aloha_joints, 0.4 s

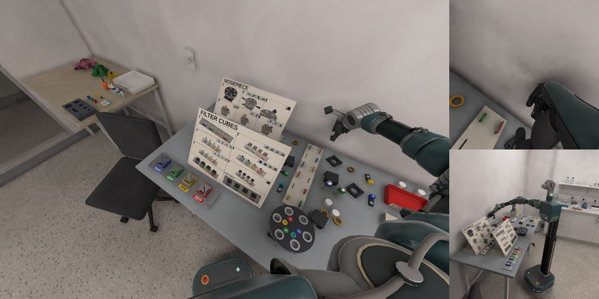R joints 62 80 -79 68 64 -44 47, 508 -656 141, 0 0 -100, 70 -71 0, 25, tips 16 19 106, 16 75 107, 6 43 74, -10 41 66, -21 39 60. Torso joints 824. Base. Head -14 51. Camera 127 -26 680, 61 -15 -78, -24 -97 0
[1.090, 1.403, -1.386, 1.184, 1.123, -0.768, 0.825, 0.26, 0.016, 0.019, 0.106, 0.016, 0.075, 0.107, 0.006, 0.043, 0.074, -0.010, 0.041, 0.066, -0.021, 0.039, 0.060, 0.824, 0.000, 0.000, 0.000, -0.244, 0.890]

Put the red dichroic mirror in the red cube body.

[0.963, 1.287, -1.442, 1.035, 1.069, -0.606, 0.965, 0.26, 0.016, 0.018, 0.106, 0.016, 0.075, 0.107, 0.006, 0.043, 0.074, -0.010, 0.041, 0.066, -0.021, 0.039, 0.060, 0.824, 0.000, 0.000, 0.000, -0.244, 0.890]
